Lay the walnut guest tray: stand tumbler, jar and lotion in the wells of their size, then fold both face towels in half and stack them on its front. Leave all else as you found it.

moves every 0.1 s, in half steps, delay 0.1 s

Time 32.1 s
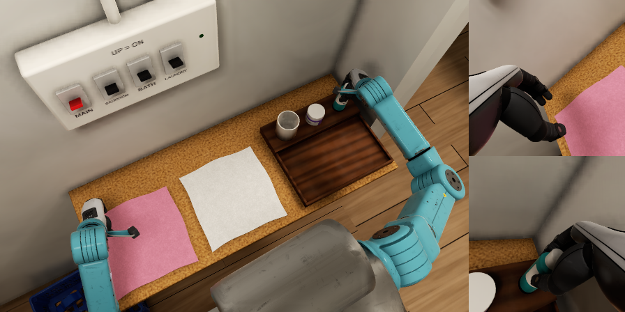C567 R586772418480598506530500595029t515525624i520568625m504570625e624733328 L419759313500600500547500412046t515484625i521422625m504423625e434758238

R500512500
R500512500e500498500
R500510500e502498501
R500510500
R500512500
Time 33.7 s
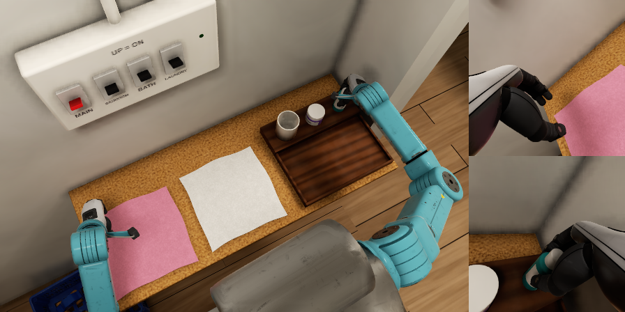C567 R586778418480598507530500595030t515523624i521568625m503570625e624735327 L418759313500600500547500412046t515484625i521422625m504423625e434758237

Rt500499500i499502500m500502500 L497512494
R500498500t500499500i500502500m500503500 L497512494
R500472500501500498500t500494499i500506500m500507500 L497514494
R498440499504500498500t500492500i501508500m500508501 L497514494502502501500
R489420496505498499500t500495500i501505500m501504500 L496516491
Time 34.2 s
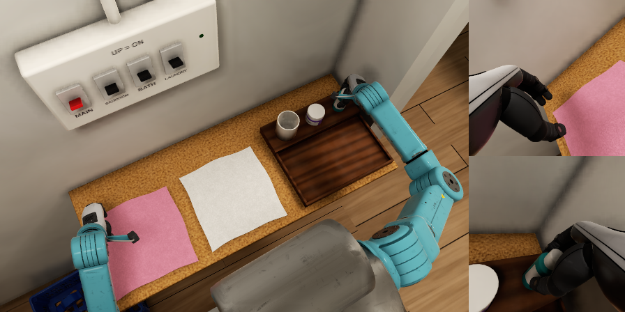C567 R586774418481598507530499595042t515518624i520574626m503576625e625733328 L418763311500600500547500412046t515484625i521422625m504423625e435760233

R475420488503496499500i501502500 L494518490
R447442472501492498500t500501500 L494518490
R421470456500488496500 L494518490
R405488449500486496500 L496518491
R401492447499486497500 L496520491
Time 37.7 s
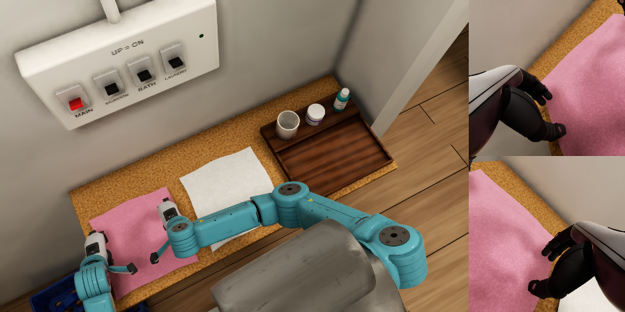C567 R456790321499600503456497590047t515516624i521578626m504578625e538744321 L412790299498600503544503410046t515484625i521422625m504423625e444763210

hold
R500506500m500499500 L499506502
R499516502 L499518502
R499522502 L499524502
R499520502 L499522502
R500516500 L499516502500502500500
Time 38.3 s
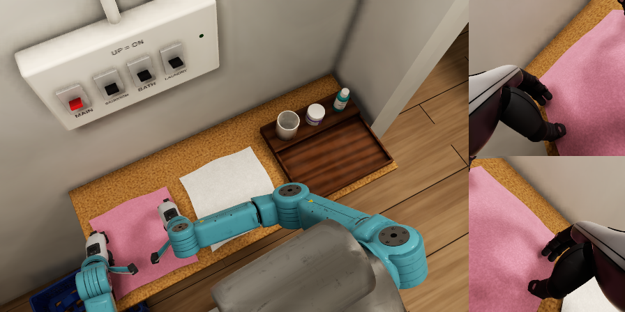C567 R456793321499600503456497590047t515516624i521578626m504577625e538745320 L412793300499600503545503411046t515484625i521422625m504423625e445763210

R500512500500498500500 L500512500
R500508500 L500510500
R500506500 L500508500
R500508500 L500508500
R500508500t500501501 L500510500
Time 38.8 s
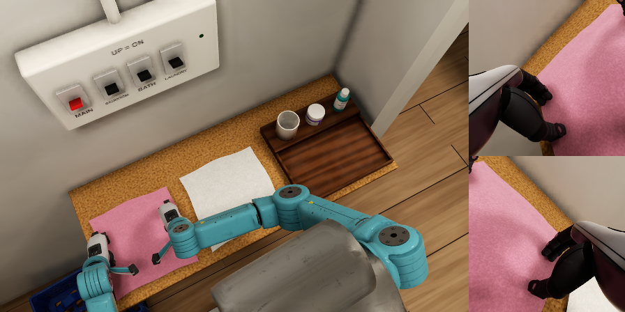C567 R456795321499600503455497589047t515516624i521578626m504577625e538745319 L412795300499600503544503410046t515484625i521423625m504423625e445763210

hold
hold
Rt501500500i501499500m500500501
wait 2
Rt501505500i500494500m500495500 Lt500495500i500505500m500505500
Rm500494500
Ri500494500 Li500505500m500505500
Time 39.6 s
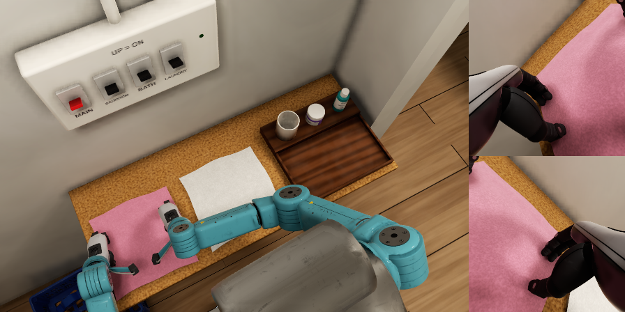C567 R456795321499600502455497589045t515517624i521576626m504577626e538745319 L412796300499600502544503410045t515484624i521423625m504423625e445763210

Rt500506500i500494500m500494500 Lt500499500i500505500m500505500
Ri500494500m500494500 Li500505500m500505500
Rt501501500i500494500m500494500 Li500506500m500505500
Ri500493499m500493499 Lt500499500i500506500m500505500
Ri500493499m500493499 Li500506500m500505500
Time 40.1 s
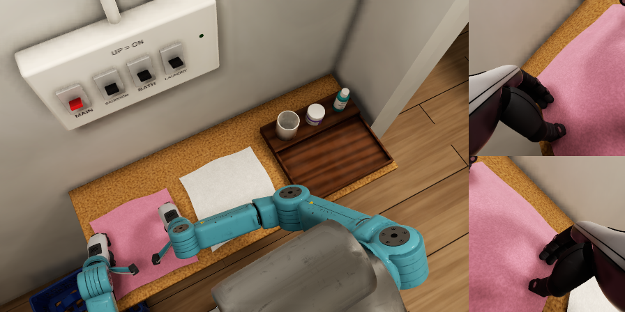C567 R456795321499600502455497589036t514517625i521567626m504569626e538745319 L412796300499600503544503410038t515484624i521430626m504430625e445763210

Ri500494499m500493499 Li500507500m500506500
Ri500495500m500494500 Li500507500m500506500
Rm500494500 Li500508499m500506499
Ri500496500m500494499 Li500509499m500506499
Ri500495500m500493499 Li500508499m500506499
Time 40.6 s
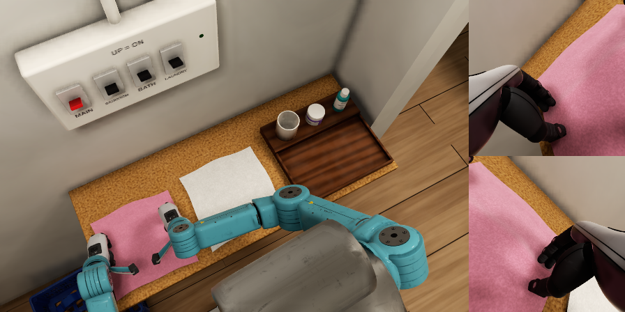C567 R456795321499600502455497589029t514517625i521560626m504561626e538745319 L412795300498600503544503410032t515485625i521438626m504437626e445763210

Ri500494500m500494500 Li500508499m500505500
Ri500494500m500495500 Li500502499m500505500
Ri500493499m500494499 Lm500506500
Ri500492499m500493499 Lm500506499
Ri499493498m500493499
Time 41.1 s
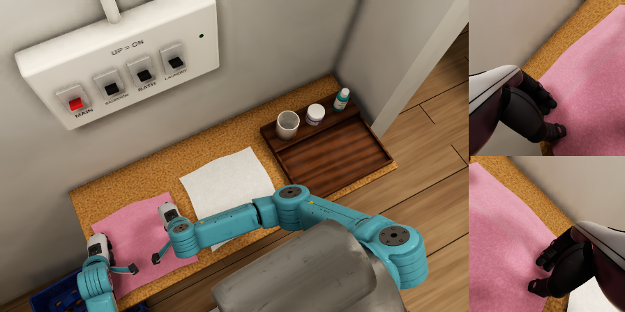C567 R456795321498600502455497589023t514516625i522553626m504554626e538745319 L412795300498600503544504410027t515485625i521442626m504443626e445763210

Rt501506500i499496499m500496500 Lt501480497i499511496m500506497
Rt502523496i498490496m500495497 Lt503465491i498520491m500510494
Rt504538489i498481490m501491494 Lt505454483i498526487m501513492
Rt505546481i497474485m501487492 Li500519490m501511494
Rt505538483 Lm500510496
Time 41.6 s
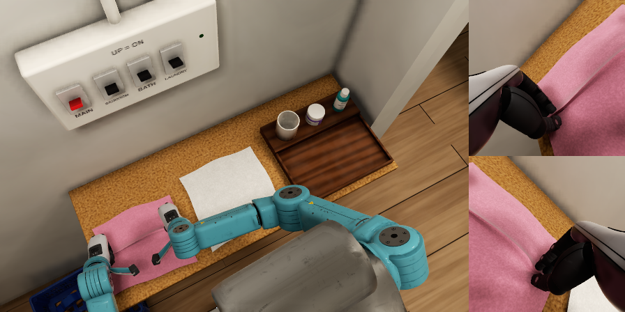C567 R456795321498600502455497589001t515528624i520544623m504545623e538745319 L412796300499600503544503410002t516470623i518453621m505452622e445763210

Rt505538483m500490495 Lt503467485i499519490m500510495
Rt505539482i497478486 Lt503466485i498520490m499511495
Lt503465484i498521490m499512495
R501502503t506539481 L500502500t503463483i497522489m501513495
R502492501503502499500e498492508 L501492498t503461482i497522487m501512494
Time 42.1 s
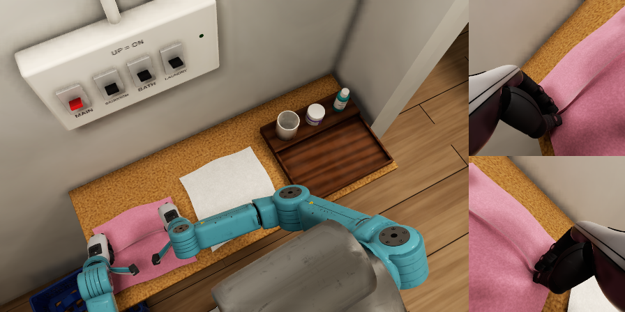C567 R456795321498600502455497589000t514530623i521544623m505543623e538745319 L412795300498600503544504410000t517471623i520456623m505455623e445763210

R501478503e494482518 L498480499t504458481
R501464503e490472524 L497468501t504457480
R498450503t506539481e489460531 L498450503
R496434507e485454533 L496432507
R495422509e482444536 L495420509
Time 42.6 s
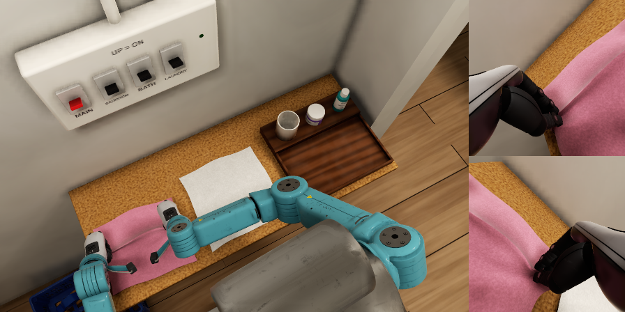C567 R456788322498600504456496590000t514530623i521544623m505543623e537740324 L412789300498600503544503410000t517471624i520457623m504458623e443763211

R495416509e481432537 L495414509t504457479
R495414509498502499500e482424536 L495414509
R496416507e482420531 L495418509
R496428507e485426526 L496430507
R497448505e490446517 L497448505
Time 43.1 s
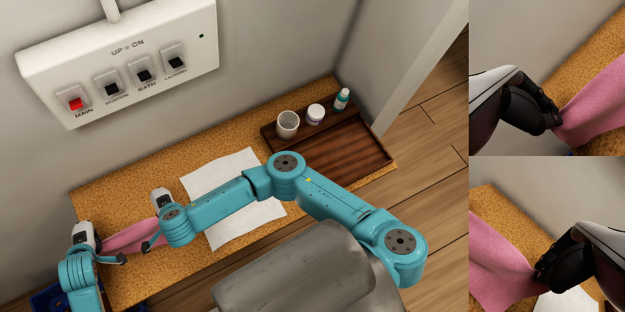C567 R455767324498600503457496590000t514531623i521544623m505543623e532722333 L410767303498600503544503410000t517470624i521457623m504458623e434759220

R498468503e496472507 L498468503
Re497490501
hold
hold
hold
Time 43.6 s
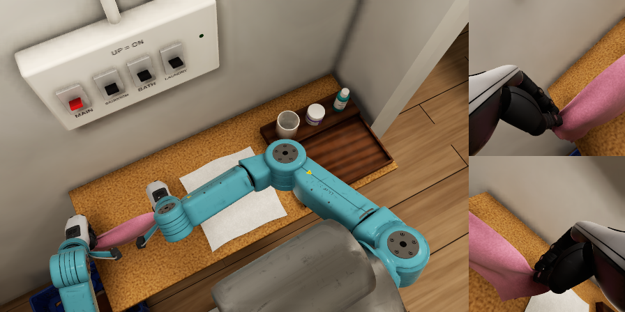C567 R454759325499600503457497590000t514531623i521544623m505543623e531715335 L410759303499600503544503410000t517470624i521457623m504458623e430757225

hold
hold
hold
hold
hold
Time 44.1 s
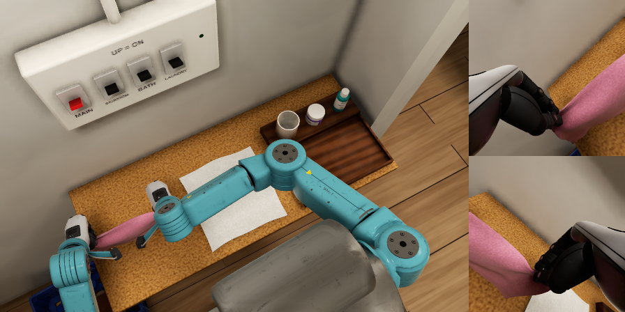C567 R454759325499600503457497590000t514531623i521544623m505543623e531715335 L410759303499600503544503410000t517470624i521457623m504458623e430757225

hold
hold
hold
hold
hold
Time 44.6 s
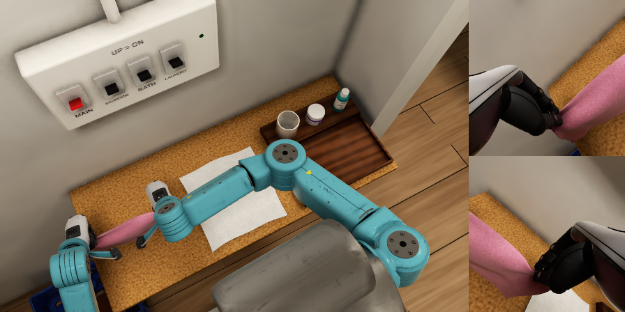C567 R454759325499600503457497590000t514531623i521544623m505543623e531715335 L410759303499600503544503410000t517470624i521457623m504458623e430757225

hold
hold
hold
B499497500
B497488500
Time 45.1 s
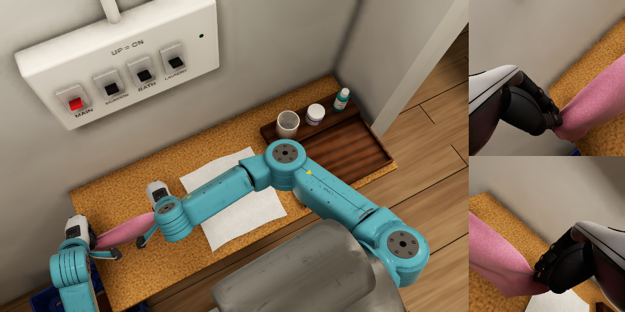C567 R454759325499600503457497590000t514531623i521544623m505543623e531715335 L410759303499600503544503410000t517470624i521457623m504458623e430757225

B494476500
R506498501 B490464500
B487454500
B485446500
B484442500
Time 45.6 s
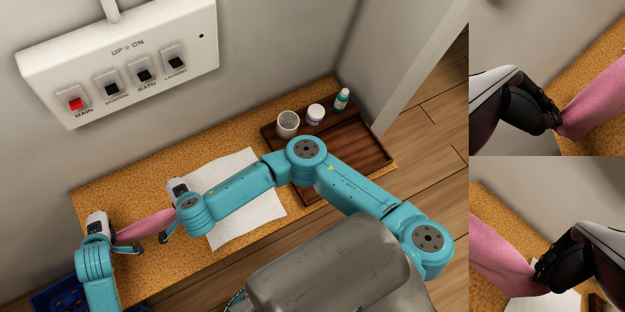C567 R469759328499600503457497590000t514531623i521544623m505543623e545715339 L425759307499600503544503410000t517470624i521457623m504458623e445757228

B483440500
B484441500
B485444500
B487451500
B489460500
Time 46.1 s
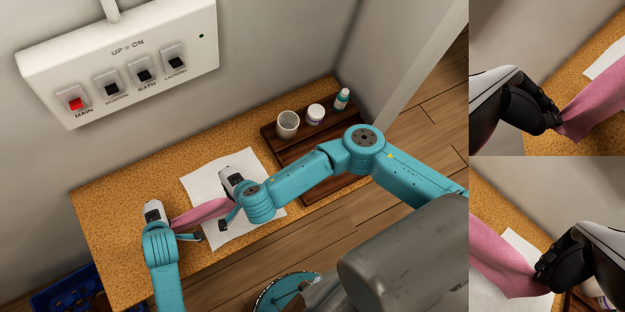C567 R502759335499600503457497590000t514531623i521544623m505543623e578715346 L458759314499600503544503410000t517470624i521457623m504458623e477757235

L497500498 B492470500
B495482500
hold
L496502500501500498500
hold
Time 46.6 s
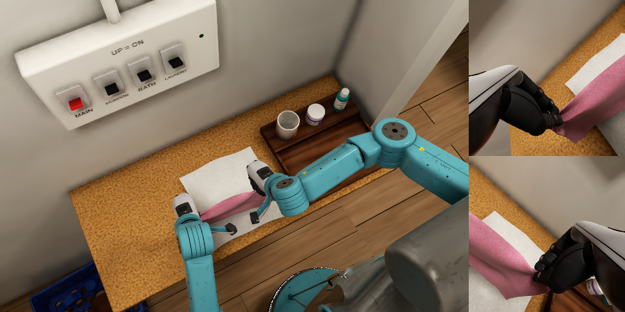C567 R516759339498600503457497590000t514531623i521544623m505543623e592715349 L472759317498600503544503410000t517470624i521457623m504458623e492757239

hold
hold
hold
hold
hold
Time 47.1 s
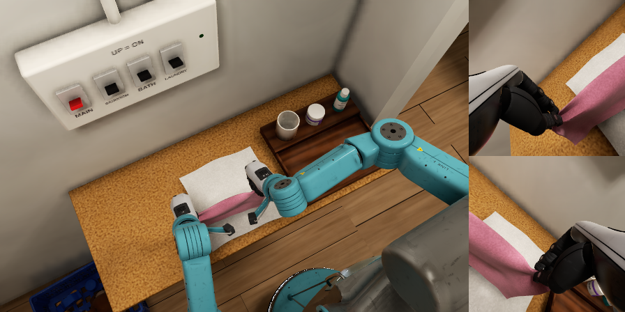C567 R516759338499600503457497590000t514531623i521544624m505543623e592715349 L471759317499600503544503410000t517470624i521457623m504458623e491757238

hold
hold
hold
hold
hold
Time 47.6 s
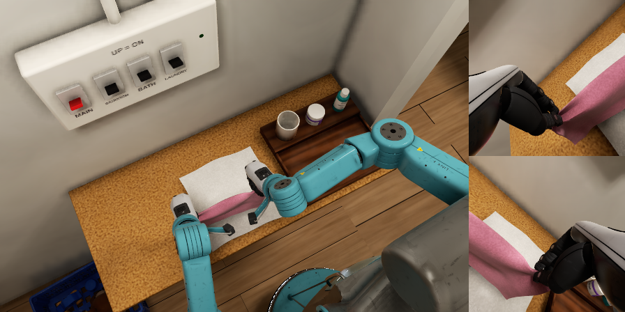C567 R516759338499600503457497590000t514531623i521544624m505543623e592715349 L471759317499600503544503410000t517470624i521457623m504458623e491757239

hold
hold
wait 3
R511500509 L511500509
R523500520 L523500520
R538498534 L539498532
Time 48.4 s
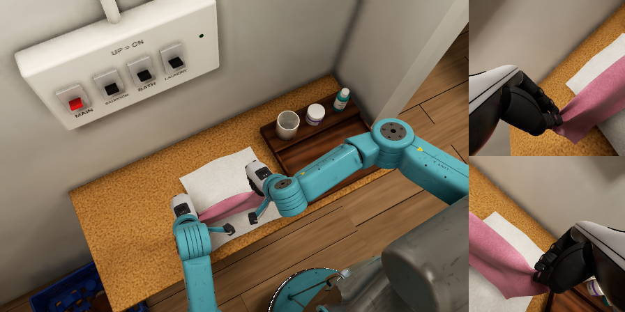C567 R516759339499600503457497590000t514531623i521544624m505543623e593715350 L472759318499600503544503410000t517470624i521457623m504458623e492757239

R551498544 L551498544
R565498556500498500500 L566498554
R576498565e585494549 L577496563499498502500
R582498571e593490547 L583496569
R582498571e595490539 L583496569
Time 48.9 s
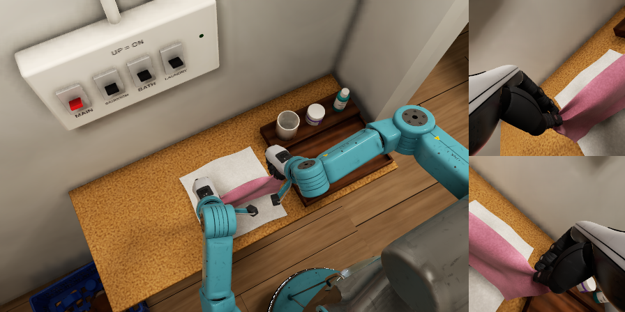C567 R531759351498600503456496590000t514531623i521544624m505543623e609715360 L487759330499600503544503410000t517470624i521456623m504458623e496758252

R580498570e597492533 L581498568
R580496570e599490525 L581498568503500499500e531490566
R582498571500498500500e600490519 L583496569e508476562
R580498570e601486510 L581496568e493462563
R580498570 L582498566500498500500e492454565
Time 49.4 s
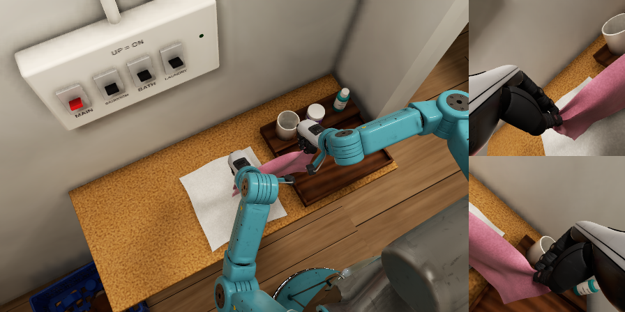C567 R552758370498600503455496589000t514531623i521544623m505543623e634713368 L508758348498600503545503411000t517470624i521456623m504458623e503756270

R580496570 L581498568e498448568
R582498571 L581498568e503446571
R582498571 L581498568e512442572
R580496570500498500500 L581498568501500498500e530446568
R578496569 L579496567e550456561
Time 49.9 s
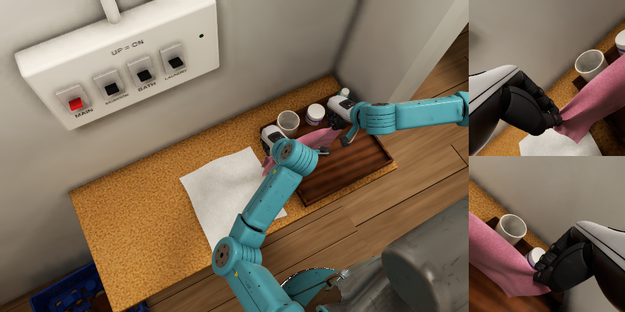C567 R575757390498600503455496589000t514531623i521544623m505543623e663708366 L532757367497600503546504411000t517470624i521456623m504458623e506739292

R571498560 L571498557e548458553
R559498550 L560498549501500498500e535454543
R542498539 L543498537e520456533
R530502524 L530502524e512466523
R519524507 L519522507e495482509
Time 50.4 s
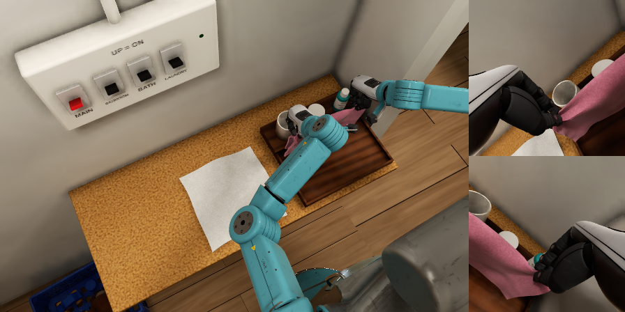C567 R590757402498600503454497589000t514531623i521544623m505543623e674705362 L547757380497600503546504411000t517470624i521456623m504458623e514730302

R512546491 L512544491e482492499
R511558481 L509558480e478498494
R512556475 L512558475e484508491
R517552466 L517552466e492522486
R521548459500498500500 L521548459e497530482
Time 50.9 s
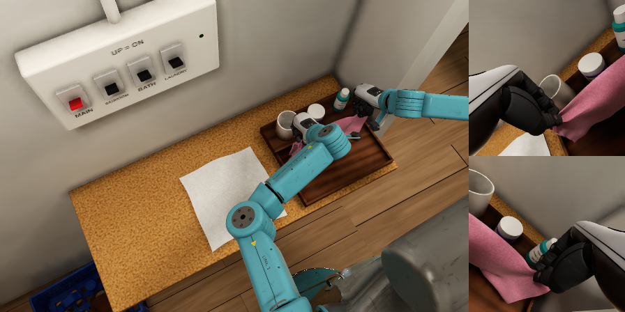C567 R594768400498600503454497589000t514531623i521544623m505543623e677709359 L551768378498600503546504411000t517470624i521456623m504458623e511728302

R524544454 L524542454e499530481
R524540454 L524542454e501530482
R524540454 L524542454
R525542452 L524542454
R525542452 L525540452
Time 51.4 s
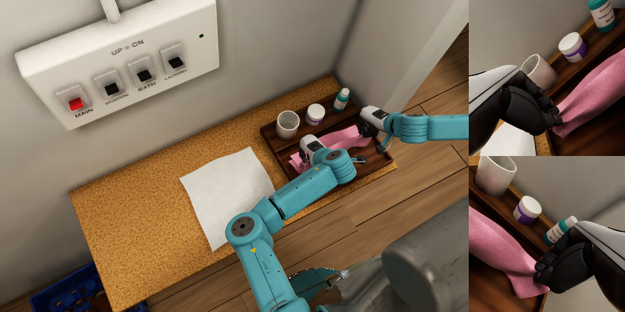C567 R600779389498600503453496588000t514531623i521544623m505543623e683712355 L557779366498600503546504411000t517470624i521456623m504458623e511736297

R524540454 L524540454
R520534461 L520534461
R516528468 L516528468
R510516483 L508516482
R504506493
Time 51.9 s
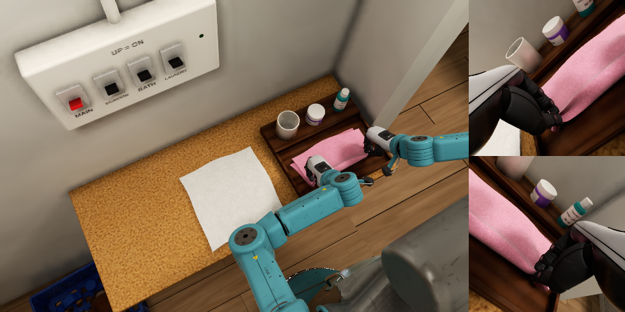C567 R606789378498600503453496588000t514531623i521544623m505543623e687715351 L562789355498600503546504411000t517470624i521456623m504458623e512743292

hold
L500500500
hold
Rt505535485i497482489m500494496 Lt503462482i497518489m501505495
Rt503517495i500501499m499510501 Lt500481493i500497500m500489501
Rt501494500i501525503m499522502 Lt498505499i501475503m499474503
Rt500484501i501529502m499531502 Lt498515500i500470502m500473503
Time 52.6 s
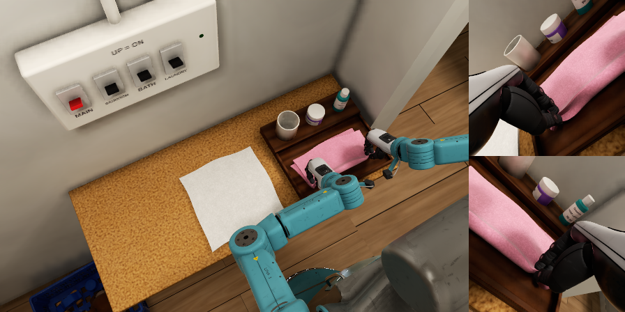C567 R606789377498600503453496588000t515533623i521549624m505549623e687716350 L563789354498600503546504411001t517467624i521451625m504451624e512743292

Rt500479501i499527499m500525501 Lt498522501i499474499m501481500
Rt500488501i499514499 Lt499513501i500486499m501487499
R498484503i499505499m500504500 L499484502t500504501i500495500m500493500
R495456509 L496456507e494478515
R483436509501500498500i500499500 L483436509t500499500e481470517
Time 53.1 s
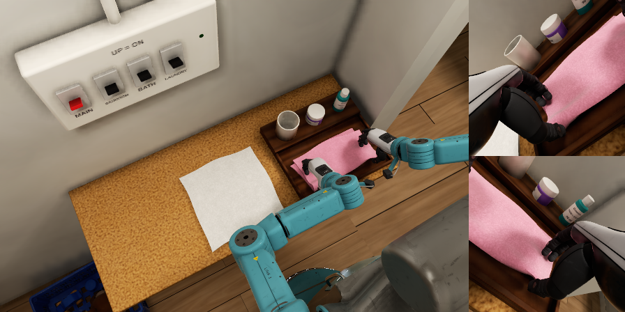C567 R606787378498600503453496588047t515516624i521578625m504577625e688714350 L563787355498600503546504411047t515485625i521422625m504423625e512741293

R465434505t500501500 L464432507e467470509
R438452496 L438450496e445478491
R412476484498502499500 L413476486e426486468
R397494475 L395494478e414492450
R389498472 L390500475e412490440
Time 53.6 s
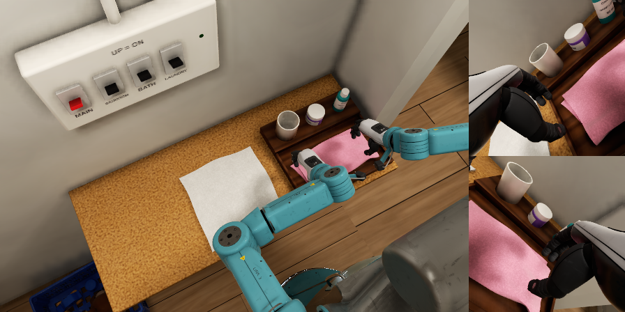C567 R594775377499600503454497589046t515516624i521577625m504577625e679715357 L550775354498600503546504411046t515484624i521422626m504423625e501737291

R389500472 L391502473e415486435
R391500473e383526522 L391500473500502500500e423480430
R391502473502502501500e384522513 L391500473e428478426
R392502472e385520503 L391500473e435474425
R392502472e386516494 L391504473e442472425
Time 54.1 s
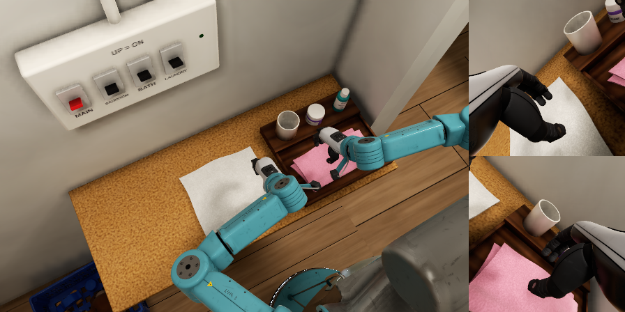C567 R562775369499600503455497589046t515516624i521577625m504577625e642724364 L519775347499600503545504411046t515484624i521422626m504423625e476731270

R393502473e389512484 L390504475
R397512470500502500500e394514475 L394512471
R401526468e401516468 L401524468498502499500
R409540466e412520460 L409538466
R419552464e425524454 L419550464500500500500
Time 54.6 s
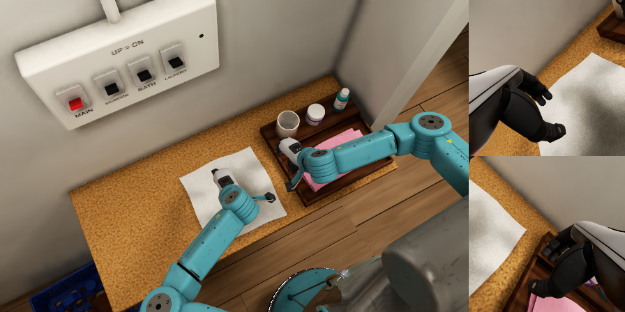C567 R537778363500600503456497590046t515517624i521577625m504577625e619727359 L494778340499600503545503411046t515484624i521422626m504423625e467725254

R436552467e440522456 L434552466
R455544474 L452542475
R472528484 L471526486
L488512493
hold
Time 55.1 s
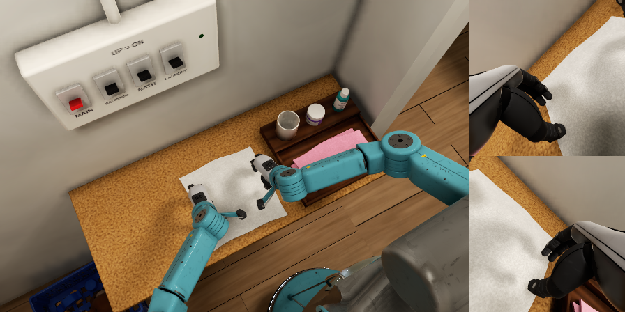C567 R522789355500600503456497590046t515517624i521577625m504577625e604732349 L478789333499600503544503410046t515484624i521422626m504423625e465724243

hold
hold
R500502500 L502502501
R500512500499500502500 L503512499
R501520498497498501500 L503522499
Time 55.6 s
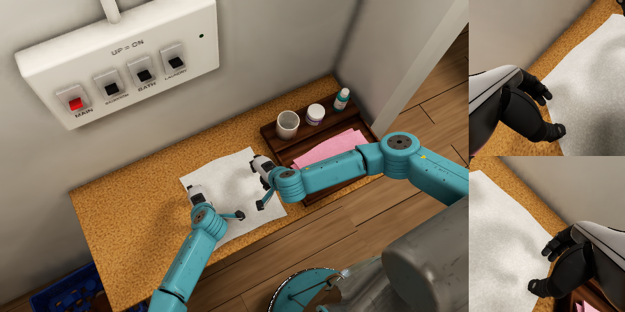C567 R522790355499600503456497590046t515517624i521577625m504577625e604732349 L478789333499600503545503411046t515484624i521422626m504423625e465724242

R503522499 L503524499
R503518499 L503518499499500502500
R501514498 L501514498
R500510500 L500510500
R500508500 L500508500
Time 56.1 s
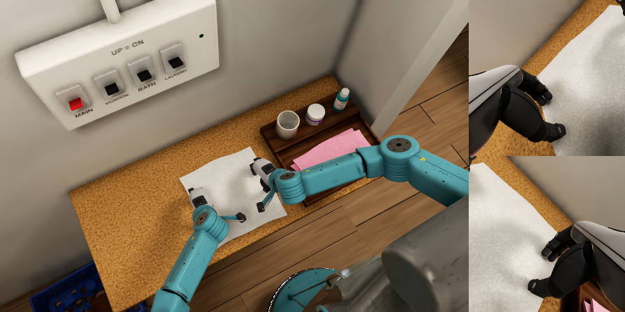C567 R522794355499600502455498589046t515517624i521577625m504577625e605734348 L478794333498600502545503411046t515484624i521422626m504423625e466726243

R500508500 L500508500
R500508500 L500508500
R500508500 L500508500
L500508500
Lt501500500
hold
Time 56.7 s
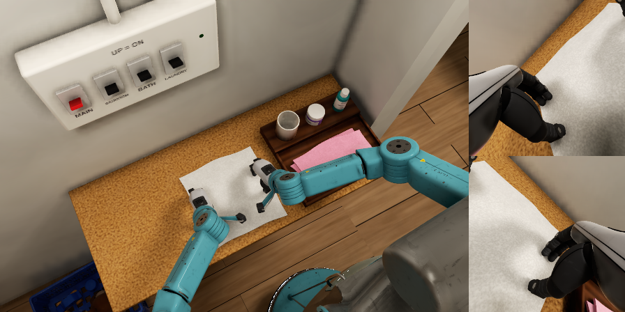C567 R522795355499600502455498589046t515517624i521577625m504577625e605735347 L478795333498600502545503411046t514484624i521422626m504423625e466727243

hold
Rt500505500i500496500m500495500 Lt501495500i500505500m500505500
hold
Ri500496500m500495500 Li500505500m500505500
Rt500505500i500496500m500495500 Lt501500500i500506500m500506500
Rm500495500 Li500506500m500506500
Rt501500500i500496501m500495500 Li500507500m500506500
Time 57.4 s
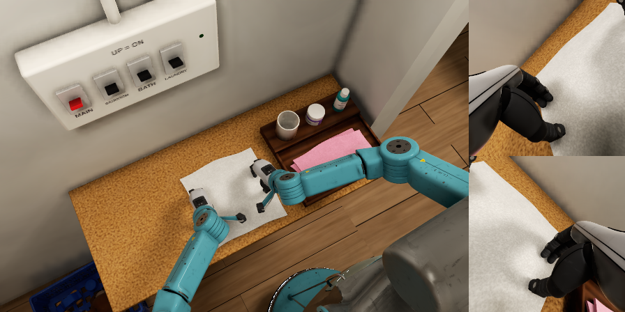C567 R522795355499600502455498589039t515517625i521572625m504572626e605735347 L478795333498600502545503411041t514484624i521428626m504429626e466727243

Ri500496501m500494500 Li500507499m500506499
Ri500495500m500494500 Li500508499m500506499
Ri500493500m500494500 Li500507499m500506499
Ri500493499m500493499 Li500506500m500505500
Ri500493500m500493499 Li500505500m500505500
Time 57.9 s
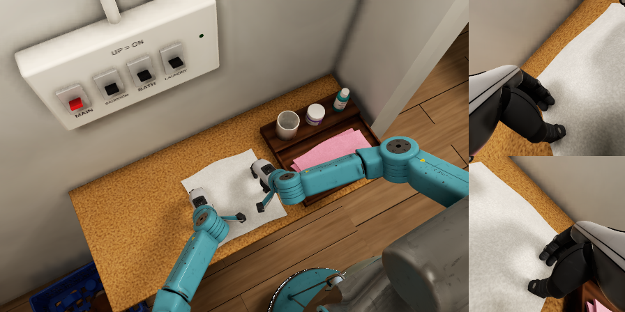C567 R522795355499600502455498589036t515516624i521566626m504567626e605735347 L478795333498600503545503411034t514485624i521436625m504436625e466727243

R501508498500500500500t500502500i500493499m500493499 Li500505500m500505500
Ri500494500m500494500 Li500507500m500506500
Ri500493500m500494500 Li500507499m500506500
Ri500494500m500494500 Li500509499m500506500
Ri500492499m500498499 Li500504499m500506499
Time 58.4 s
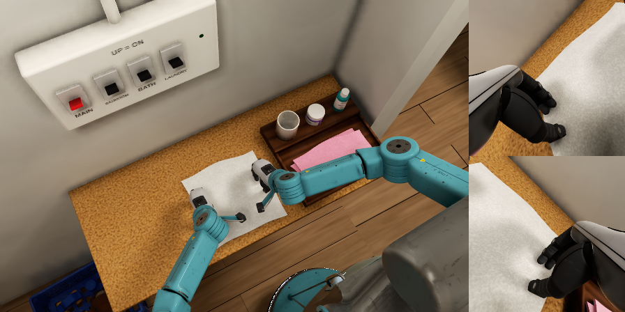C567 R522795355499600502455497589028t515516625i521558626m504560626e605735347 L478795333498600503545503411029t514485624i521440627m504443626e466727243

Ri500491498 Lm500507499
Ri500492498 Lm500507499
Rt501512499i499494498m500496499 Lm500506499
Rt502528494i498486493m501491496 Lt501487499i499507498m501503498
Rt504541486i497478488m501487494 Lt503471494i499517493m501507495
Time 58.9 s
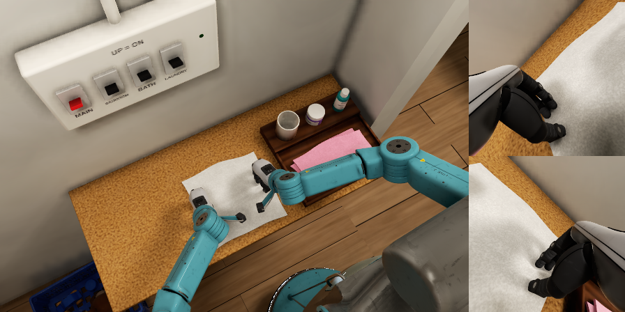C567 R522795355499600502455498589019t514518625i521548625m504556625e605735347 L478795333498600503545503411022t514485624i521444626m504450626e466727243

R501506503t505540483i498477487m501487494 Lt504458486i498526487m501511493
Rt505535485 Lt505459484i498523488m501512494
Rt505535484i497477486m500494498 Lm500511494
Rt505536483m500494498 Lt504466485i498519490m500512494
Rt505537483m500493498 Lt504465484i498521489
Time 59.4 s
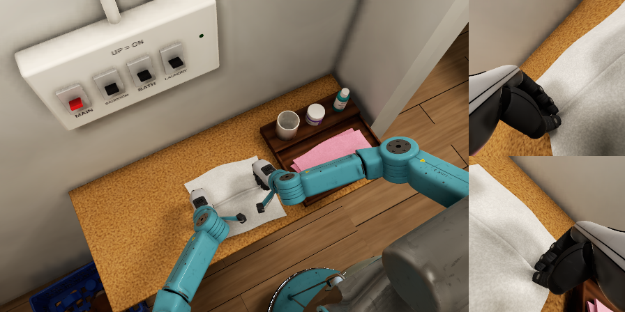C567 R522796355498600502455498589000t515530623i521544623m506544620e605735347 L479796333498600502545503411000t515470623i520456622m505455623e466727243

R502500501t505538482m500492497 L498498499t504464484i497521488
R502488501502500501500t505539482 L498488499501498498500t505462482i497521487
R501476503m501492497 L497476501t505460482
R499464502m501492496 L497464501
R498450503m500491495 L498450503t505460481
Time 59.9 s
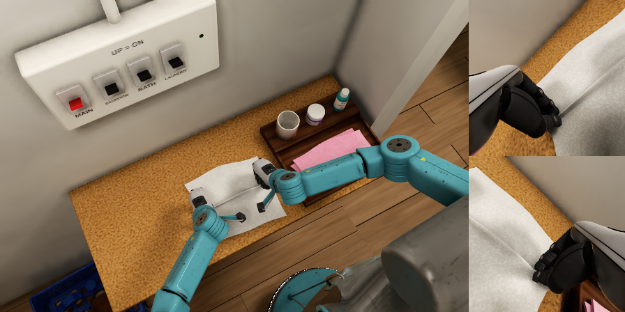C567 R522793355498600503455497589000t515531623i521545624m505543622e605734348 L478793333499600503545503411000t516470624i521458623m504456624e466726243

R499434506t505539482 L496434507
R497422510t505539481e495462520 L495422509
R495416509e492456521 L495414509
R495414509 L495414509
R496418507 L493418508
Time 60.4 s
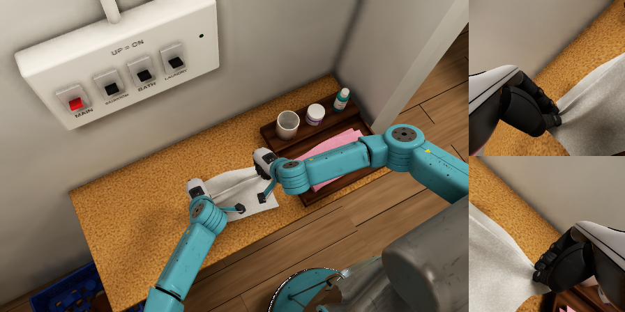C567 R521776356498600503455496589000t515531624i521545624m505542622e605727353 L478776334499600503545503411000t516470624i521457623m504456624e463719243

R496430507 L496430507
R497446505 L497446505
R498468503 L498468503
R499486502
hold
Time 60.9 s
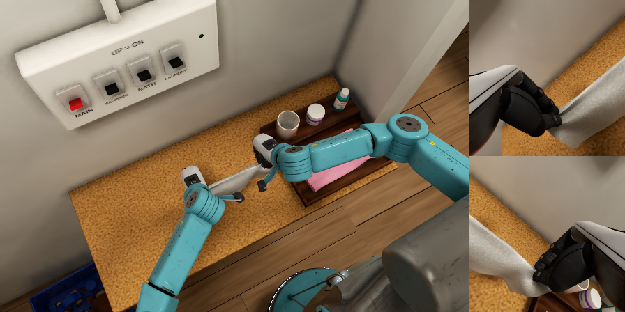C567 R520759358498600503455497589000t515531624i521545624m505542622e603719355 L476759336499600503545503411000t516470624i521457623m504456624e461714244

L500500500
hold
hold
hold
hold
